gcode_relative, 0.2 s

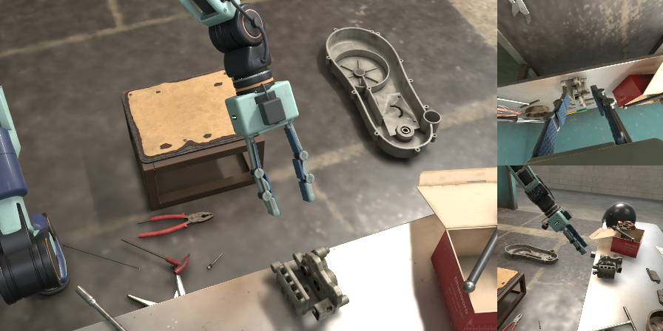R 262 587 493, 68 8 -73, -12 99 1, 52. Camera 754 319 1271, -58 23 -78, 35 94 2

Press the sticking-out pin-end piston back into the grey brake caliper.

G91 G1 X15.4 Y2.9 Z-8.5 A0.5 B-5.0 C1.0 S52.3
